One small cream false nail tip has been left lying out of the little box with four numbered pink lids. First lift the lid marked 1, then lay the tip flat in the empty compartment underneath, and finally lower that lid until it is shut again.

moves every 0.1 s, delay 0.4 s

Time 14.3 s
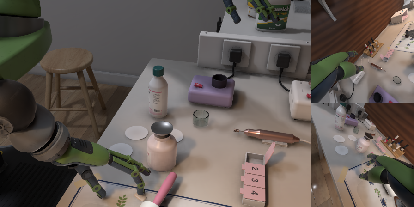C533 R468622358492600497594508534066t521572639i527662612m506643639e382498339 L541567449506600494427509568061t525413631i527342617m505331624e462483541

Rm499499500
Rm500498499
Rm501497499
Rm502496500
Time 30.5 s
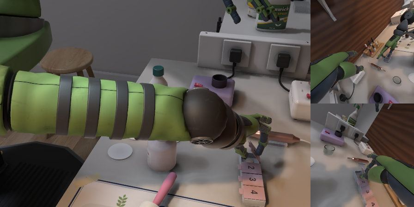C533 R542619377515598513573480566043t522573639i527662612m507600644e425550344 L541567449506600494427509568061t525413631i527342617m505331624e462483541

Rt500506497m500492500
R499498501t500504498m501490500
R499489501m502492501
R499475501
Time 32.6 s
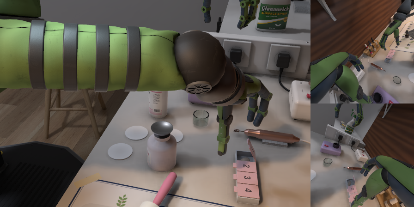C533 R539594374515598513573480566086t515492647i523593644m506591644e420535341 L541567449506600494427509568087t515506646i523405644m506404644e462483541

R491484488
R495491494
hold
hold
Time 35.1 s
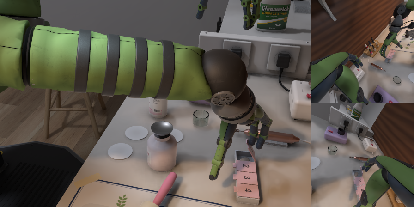C533 R540612375500600500573500568118t515472641i523610644m506611644e430539350 L541567449506600494427509568118t515528641i523390644m506390644e462483541

R495509501
R497506501
R498504500
hold
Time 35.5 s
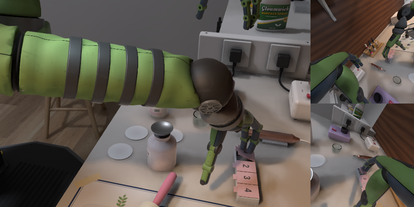C533 R536616376500600500573500568118t515472641i523610644m506611644e427540347 L541567449506600494427509568118t515528641i523390644m506390644e462483541

hold
hold
R498492501
R498481500
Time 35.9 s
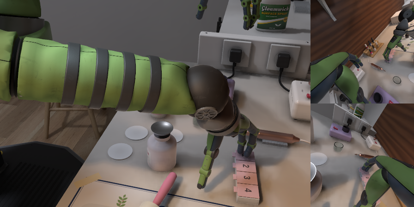C533 R535618376501600500573499568118t515472641i523610644m506611644e427540346 L541567449506600494427509568118t515528641i523390644m506390644e462483541

R497460496
R495443492e493473499
R491432483e487470496
R487432477e485472494
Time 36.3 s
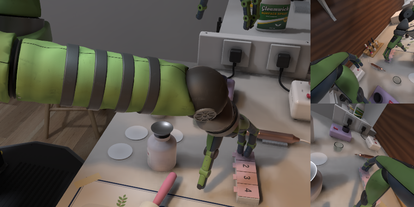C533 R535618376501600500573499568118t515472641i523610644m506611644e427541346 L541567449506600494427509568118t515528641i523390644m506390644e462483541

R485441473
R486453475
R490470482
R494484490
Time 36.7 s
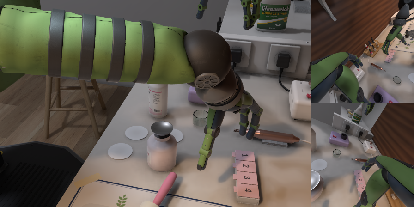C533 R534601373500600500573500568118t515472641i523610644m506611644e424533346 L541567449506600494427509568118t515528641i523390644m506390644e462483541

R497493497
hold
hold
hold
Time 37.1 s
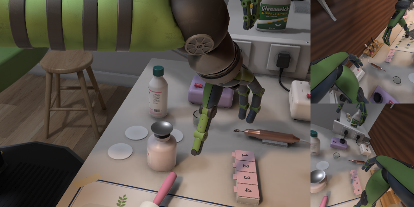C533 R530588365501600500573500568118t515472641i523610644m506611644e419526343 L541567449506600494427509568118t515528641i523390644m506390644e462483541

hold
hold
hold
hold
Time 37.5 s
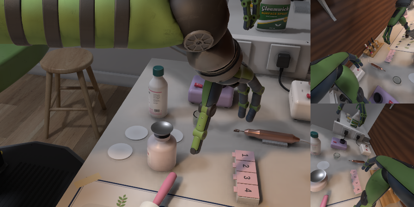C533 R529587365500600500573500568118t515472641i523610644m506611644e418525343 L541567449506600494427509568118t515528641i523390644m506390644e462483541

hold
hold
hold
hold
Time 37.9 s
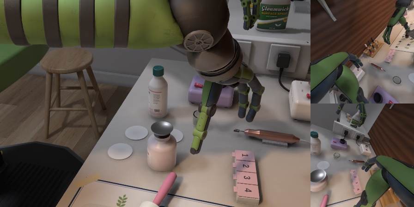C533 R529587365500600500573500568118t515472641i523610644m506611644e418525343 L541567449506600494427509568118t515528641i523390644m506390644e462483541

hold
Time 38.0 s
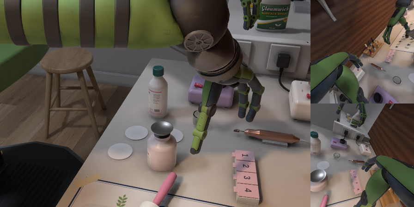C533 R529587365500600500573500568118t515472641i523610644m506611644e418525343 L541567449506600494427509568118t515528641i523390644m506390644e462483541

hold
hold
hold
hold
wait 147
done
